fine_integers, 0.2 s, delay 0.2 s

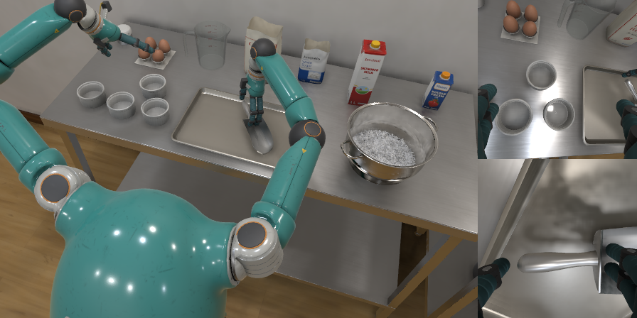R 628 -58 938, -3 14 -99, -81 -58 -5, 106, tips 0 -62 146, 12 61 147, -12 61 147. L 545 293 1145, 53 -20 -83, 0 -97 24, 126, tips 0 75 145, 12 -74 147, -12 -74 147. Camera -303 -300 1866, 60 17 -78, 30 -95 2
62786,-5839,93848,-26926,13848,1456,10578,0,-6205,14565,1151,6073,14703,-1152,6094,14699,54463,29281,114467,27998,969,7975,12610,0,7514,14544,1152,-7405,14655,-1151,-7406,14655

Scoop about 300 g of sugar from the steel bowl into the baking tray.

62763,-5868,93807,-26923,13850,1464,7197,0,-5330,14570,1152,5010,14702,-1151,5030,14698,54464,29278,114467,27999,970,7974,12610,0,7514,14544,1152,-7405,14655,-1151,-7406,14654
